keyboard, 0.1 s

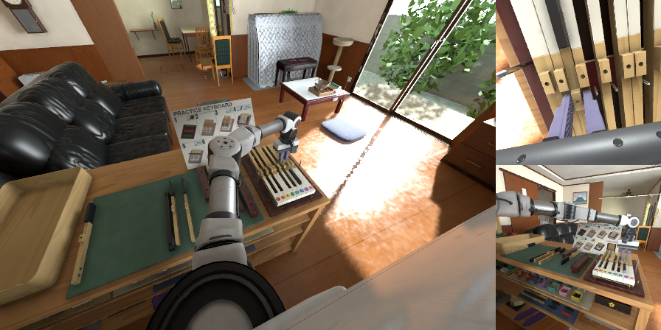R 179 588 607, 0 100 0, -93 0 -37, 16. Base. Camera 659, 0 72 69, 100 0 0

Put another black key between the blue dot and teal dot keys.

> r9 z10
